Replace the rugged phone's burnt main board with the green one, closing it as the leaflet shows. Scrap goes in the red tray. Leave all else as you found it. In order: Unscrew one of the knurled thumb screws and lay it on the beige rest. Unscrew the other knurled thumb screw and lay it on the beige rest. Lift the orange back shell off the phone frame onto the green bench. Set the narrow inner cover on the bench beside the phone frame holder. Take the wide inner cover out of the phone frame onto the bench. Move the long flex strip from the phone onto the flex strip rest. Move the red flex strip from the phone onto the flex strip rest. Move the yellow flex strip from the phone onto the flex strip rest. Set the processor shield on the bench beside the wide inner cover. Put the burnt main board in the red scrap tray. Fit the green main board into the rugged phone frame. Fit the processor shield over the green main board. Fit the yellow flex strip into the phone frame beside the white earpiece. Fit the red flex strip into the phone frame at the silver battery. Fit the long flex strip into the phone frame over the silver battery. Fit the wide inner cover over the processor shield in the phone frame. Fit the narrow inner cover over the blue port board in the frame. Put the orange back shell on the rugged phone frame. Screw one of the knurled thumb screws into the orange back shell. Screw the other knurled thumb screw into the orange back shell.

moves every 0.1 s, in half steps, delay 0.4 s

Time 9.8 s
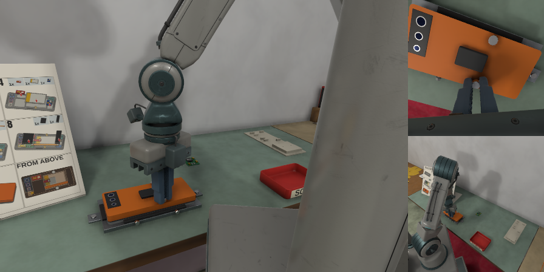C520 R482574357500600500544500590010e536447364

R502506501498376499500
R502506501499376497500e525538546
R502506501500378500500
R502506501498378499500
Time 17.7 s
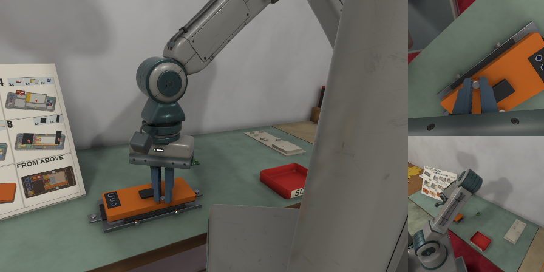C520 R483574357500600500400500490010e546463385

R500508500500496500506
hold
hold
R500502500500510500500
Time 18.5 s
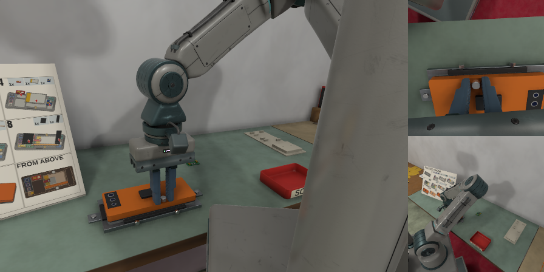C520 R483574357499600500412499453016e548467389

R500502500502622501500
R502500501502624501500
R502500501502624501500
R500502500502624501500
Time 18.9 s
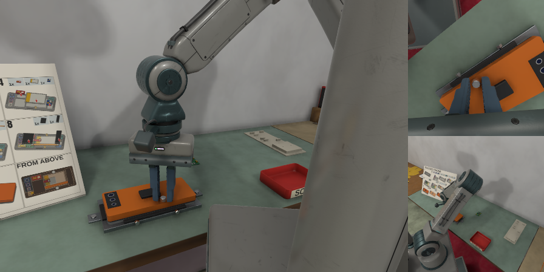C520 R482573357500600500404500528016e545459381

R500502500500622500500
R500502500500622500500e482472457
R502502501502624501500
R502502501502624501500
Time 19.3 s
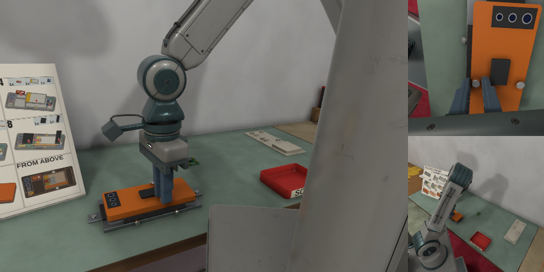C520 R483573357500600501462500592016e540450370

R500502500500622500500
R500502500500622500500
R500502500502622501500e484484462
R501502498502622501500
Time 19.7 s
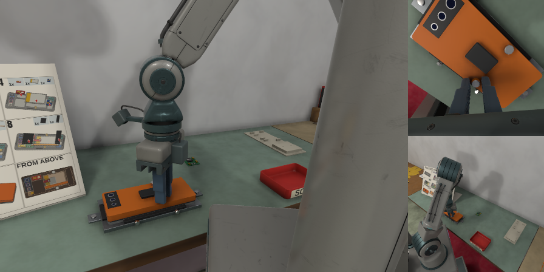C520 R483573357500600500549500587016e535445360

R501502498500622500500
R500502500500624500500
R500502500502624501500
R500502500503622499500
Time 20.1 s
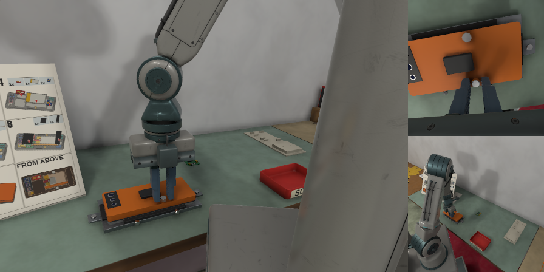C520 R483573357500600500599500517016e530442353

R500502500500620500500
R500502500500616500500e492494474
R502506501502606501500
R500510500503588499500
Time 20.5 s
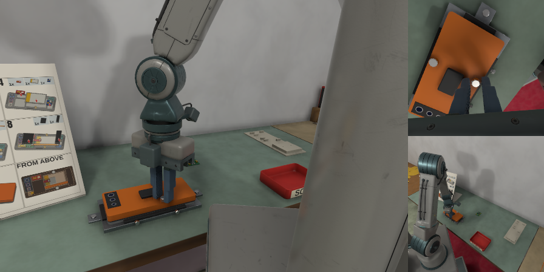C520 R483573357500600500574500433016e526440345

R501508498500552500500
R500504500500520500490
hold
hold
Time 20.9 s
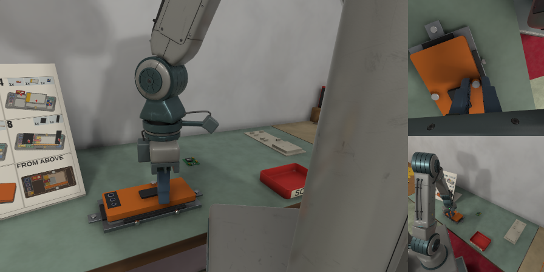C520 R483574357500600500507500400016e522440340

hold
hold
hold
R500502500500450500500
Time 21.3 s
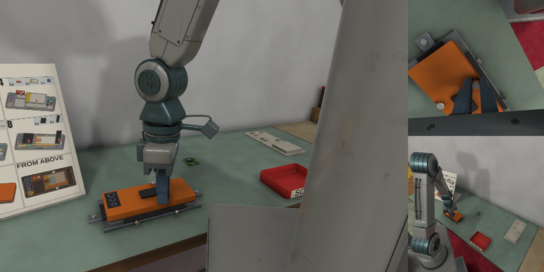C520 R483574357500600500498500400010e522440340

R500502500500400500500
R500502500498378499500
R501502498498376499500
R501504498498376499500
R501504498498378499500
